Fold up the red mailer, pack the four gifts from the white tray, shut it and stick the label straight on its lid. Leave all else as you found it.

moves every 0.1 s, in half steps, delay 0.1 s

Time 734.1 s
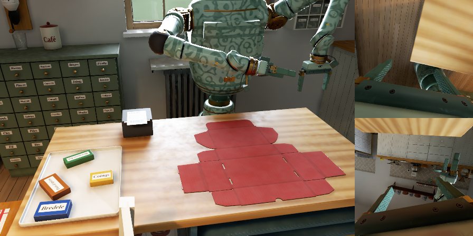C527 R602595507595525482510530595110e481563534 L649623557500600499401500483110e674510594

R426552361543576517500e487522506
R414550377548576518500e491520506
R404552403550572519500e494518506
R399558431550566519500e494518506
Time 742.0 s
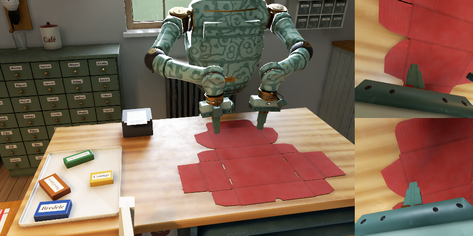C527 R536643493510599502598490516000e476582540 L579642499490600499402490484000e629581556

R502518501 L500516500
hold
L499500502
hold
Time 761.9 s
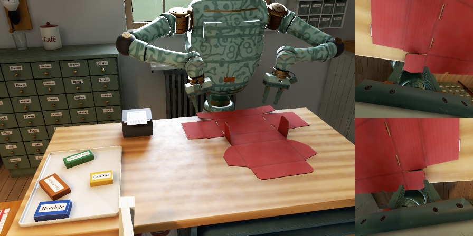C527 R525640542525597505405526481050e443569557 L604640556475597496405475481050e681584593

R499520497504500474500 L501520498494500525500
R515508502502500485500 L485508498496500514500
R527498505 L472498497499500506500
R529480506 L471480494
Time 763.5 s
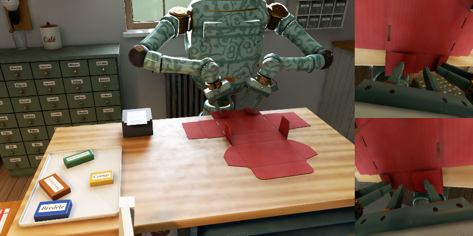C527 R553643547541591508411542483050e459579548 L577643551459591493411458482050e666596583

R488462500497500512500e507462481 L512464503501500487500
R470462496497500520500 L531464507504500479500
R453468492496500526500 L549468509505500473500
R451458491495500523500 L550458510505500477500
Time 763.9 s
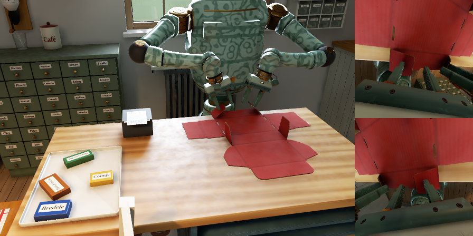C527 R549638547533594507408534482050e459573545 L580637551467594494408467482050e666590578

R456450492497500517500 L545450507503500483500
R457464483497500512500 L548464499503500488500e524466503
R452484468499500509500 L557484488502500492500
R434498447500500507500 L580498477502500492500
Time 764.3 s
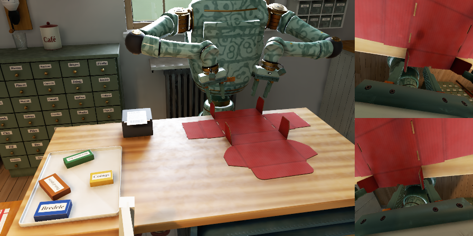C527 R539629544521598503404521481050e456563545 L591628552480598496404480481050e670580576

R418504431499500509500 L603506467501500491500
R415518424498500508500 L607518460501500491500
R421532423498500508500 L602532457502500492500
R424542421498500508500 L598542455501500494500
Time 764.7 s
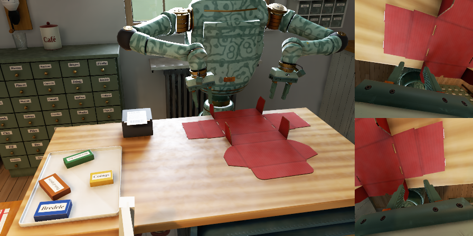C527 R523630530515599503403516481050e447562551 L611630546486599497403485481050e680576586

R431548425499500506500 L591548455501500494500
R449556442 L568558467
R468562461 L542564477
R485552482499500502500 L519550488
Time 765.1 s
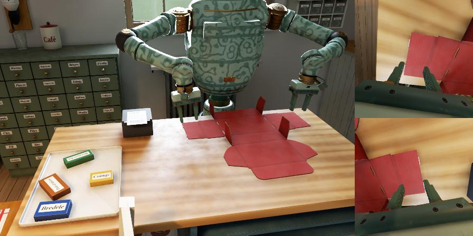C527 R508643513511599503403512481050e446567553 L632643536489599499402489481050e682580592

R496532495 L505530496
R500514500 L500514500
hold
hold
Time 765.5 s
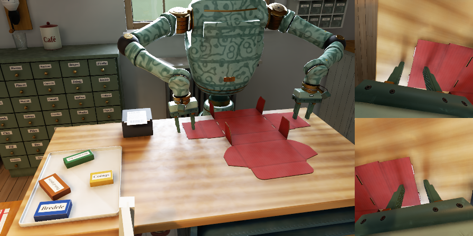C527 R506649511511599502403511481050e447569553 L634648535490599498402490481049e682581592

R513500501 L485502498
R524498503 L474500493
R528498503 L469500493499500502500
R521498504 L475500494
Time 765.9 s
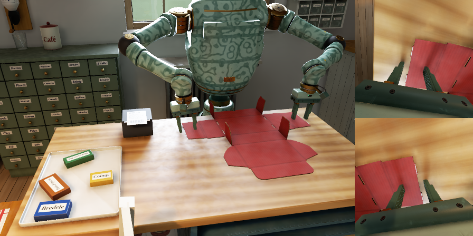C527 R509649512510599502402511481050e449569552 L631648534490600499402490481050e681582591

R512498503 L484500499
L493500500
hold
hold
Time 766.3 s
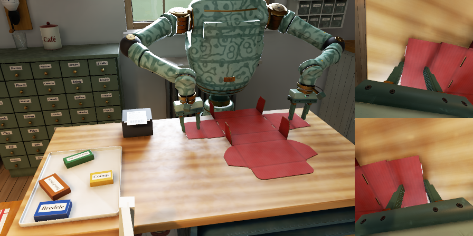C527 R511649512510599502402510481051e450570551 L629648534491600499402491480051e679582589

R506494501 L491494499
R506488501 L491488499
R508480502 L490480501
R511474505 L488474500
R514472504 L487470499
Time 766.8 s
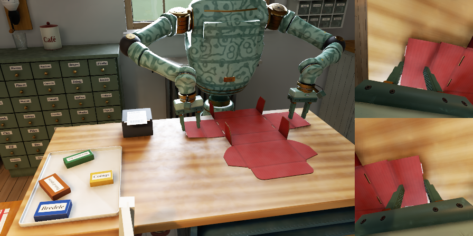C527 R511646512509600502402510481052e450568551 L628645533491600498402491480052e680581588

R516472505 L484472499
R514482504 L486482501
hold
hold
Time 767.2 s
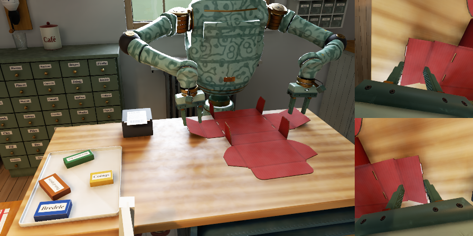C527 R513641512509600502402510481052e450566550 L627641533491600498402491480051e680579587

hold
R512488503 L487488499
R520478505 L479478499
R531478507 L469476497
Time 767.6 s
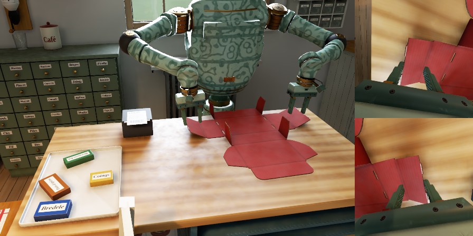C527 R514639512509600502402510481052e450565550 L626639533491600498402491480051e679578586

R539480510 L459480494
R540484508 L458484493
R532488508 L468486494
R501486503 L501484503
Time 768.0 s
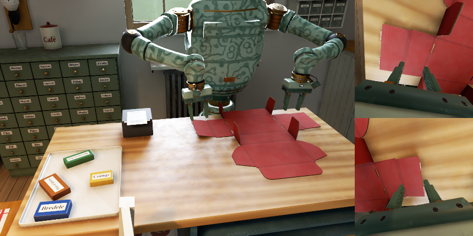C527 R521636514510599502402510481050e453564547 L619635532490599499402490480050e676577582

R471480498498498499500 L529480506
R481474507496486500500 L516476505
R510470522490468501503 L485474498500500500504
R538468542483444501500 L459474491
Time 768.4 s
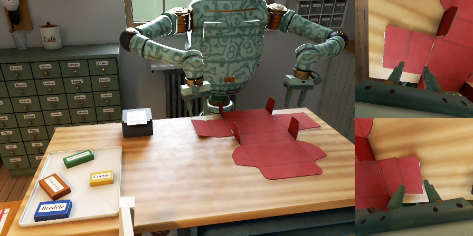C527 R520631515511599501404510473050e451562549 L620630532490599498402489481050e677574582

R558468559476424501508 L439478488500500500511
R573478573471410501500 L425490489499500502500e456508457
R582490581468402502508e536508475 L417502486498500503511e447516456
R583500579468402502500 L419512478e438516455
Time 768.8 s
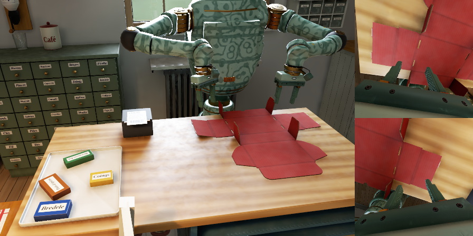C527 R531625527513599490431501428059e453562547 L608627530489599498403489481062e671574574

R579508574468408502514 L425520470501500498517e431514455
R565528566467422503500 L434536455501500491500
R552540553467436501509 L446550439501500484510
R537538539472454499500 L463550442502500482500
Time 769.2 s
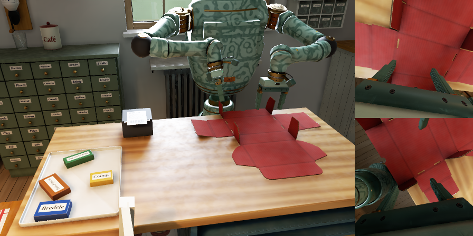C527 R549629545523594475499475403090e467571540 L590634520493600499402493480100e649578561

R523530528479470499500 L475540456501500487500
R512516515490486501500 L489520477
R506504506497496501500 L500506493499500497500
R502500501
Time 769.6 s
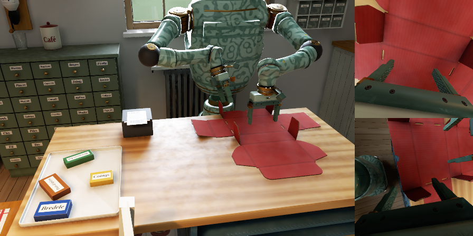C527 R553635549529591469518463409090e470577540 L585641513501600501402501480100e639580558

hold
hold
hold
R543510503500504500500 L533510499499504502500
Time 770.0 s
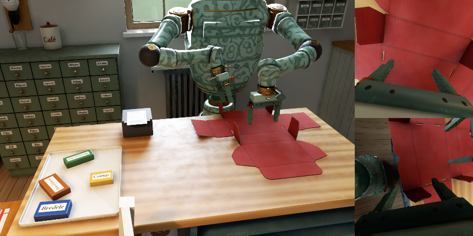C527 R554635550529590469518463409090e470577540 L586641512502600501402502480100e639579558

R578524506500508500500 L560520497500508500500
R562538503500506500500 L549530497500506500500
R519548500 L514534499
R496554495 L494526501
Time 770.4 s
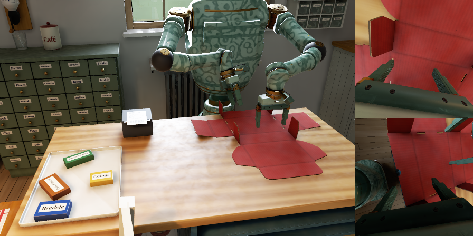C527 R565640550528591468515463408090e483582538 L595645512501600501401501484100e645582561

R497554489 L496516502
R504536482 L502512501
R504510479 L502512501
R502480482 L502512501
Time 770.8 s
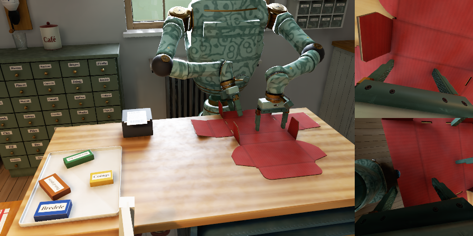C527 R566651547528590468515463408090e482587541 L594648512500600500401500484100e644584562

R500456488
R500446488
R503444480500500500487
R504452474
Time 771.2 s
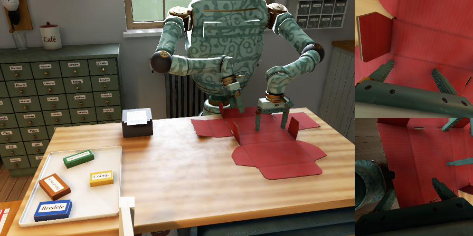C527 R565643545528591468515463408091e482583539 L594648512500600500401500484100e644584562

R506460471498502499467 L502516504
R505478473
R505492477500500500484
R503508483513500501500
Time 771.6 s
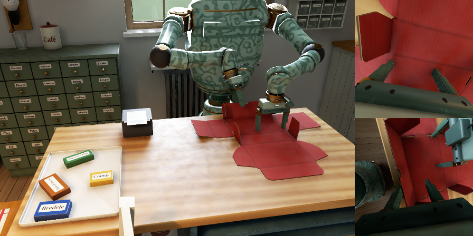C527 R566635540528591469515464408057e482577537 L594648511500600500401500483099e645584562

R502522489530500504483
R500530500544502513500
R500532507550502519490
R503530507534502514500
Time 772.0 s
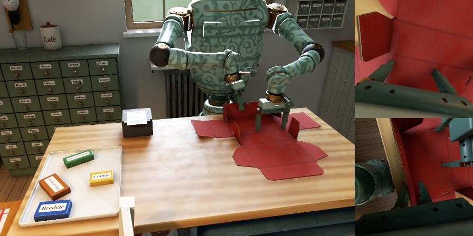C527 R566639539523597488516484403025e482576536 L594648511500600499401500483099e645584562

R502528501
R500520500
R498508499500500500500
hold
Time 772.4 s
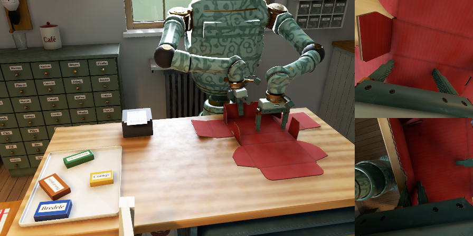C527 R567645540517598503516500401016e486577536 L594648511500600499401500483099e645584562

hold
R500504496500500500484
R500506493500498500500 L501510506502502497490
L501500506
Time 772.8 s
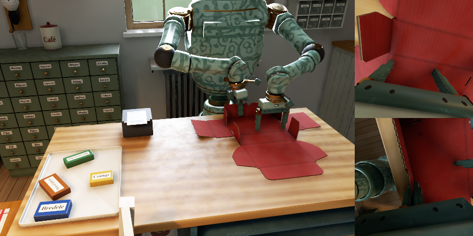C527 R567645539517598502516499401003e486577536 L594648511500600500401500483099e645584562

L504488505501502498482
L506466501500502507500
L509448501498500518484
L516430501498494529500
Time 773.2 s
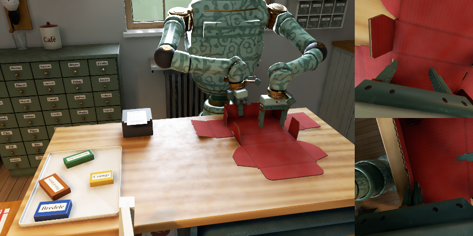C527 R567645539517598502517499401003e486577536 L595643512496600499401496484067e647583562

L520418498504484540503
L520440491518462544500
L517472484532442543507
L515490479542428542500
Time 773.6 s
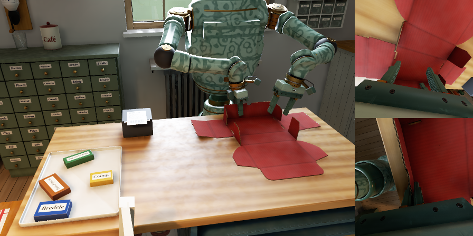C527 R567645539517598502517499401003e486577536 L599629511466594502412470463074e659579567

L517498476549422542507
L516500474549420542500
L515500472549420542507
L516500470549422542500
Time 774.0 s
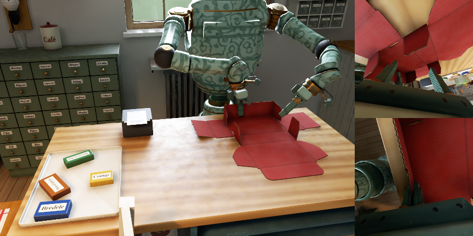C527 R567645539517598502517499401003e486577536 L603628504432573502470475408088e663583571

L516504470546426540500
L513524480533448534500
L507544488518470528500
L500548496507486519500
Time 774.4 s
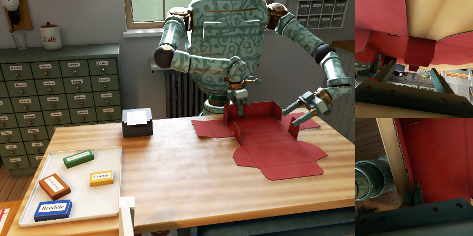C527 R567645539517598502517499401003e486577536 L606632500418556489512498401088e664588575

L499540502501496510500
L495522511
L496504521499500502500
L495484527499500506500
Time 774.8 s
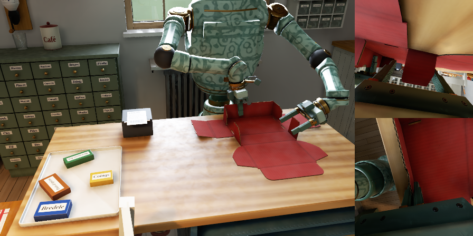C527 R567645539517598502517499401003e486577536 L606639501414550486516501401088e661594577

L493468531497500512500
L491464537498500515500
L493464542497502517500
L491472549497502517500
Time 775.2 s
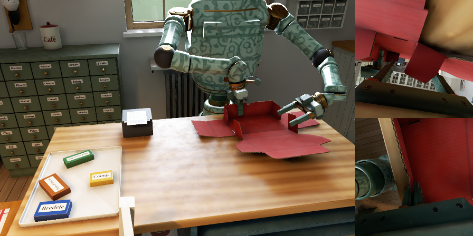C527 R567645540517598504519500402003e486577536 L605633507411542484517500402089e667595584

L489480552498502518500
L488488554498502518500
L487498555499502516490
L488508549501502517500e502530543
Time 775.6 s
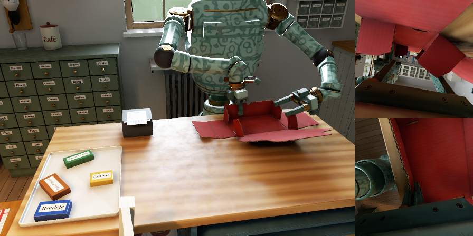C527 R567645540517598503519500402003e486577536 L603628518406530483517498401089e673598594

L490516539501502517477e489538538
L485522524503502511500e485530521
L481524512504502505487
R499504497502504501500 L485530505
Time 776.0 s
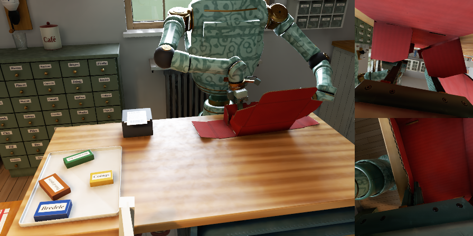C527 R567645540517598503518500402003e486577536 L600629525404520483517498401047e672604602

L493528503506500499492
L501528503
L502520501
hold
